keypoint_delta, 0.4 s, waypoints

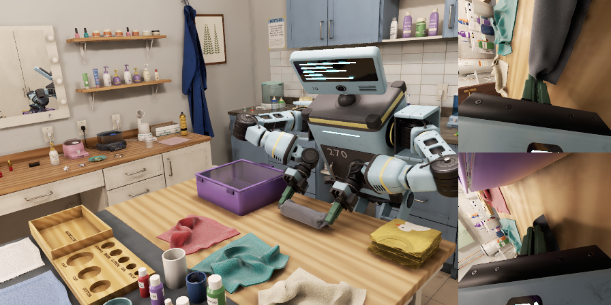R 166 570 1267, -60 65 -47, 51 76 40, 3. L 299 571 1100, -62 61 -49, 47 79 39, 4. Base. Camera 619, -2 27 96, 100 7 0

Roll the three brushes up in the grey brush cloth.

R512502509513521511511512509 L508498508521524515513522508 B500500500
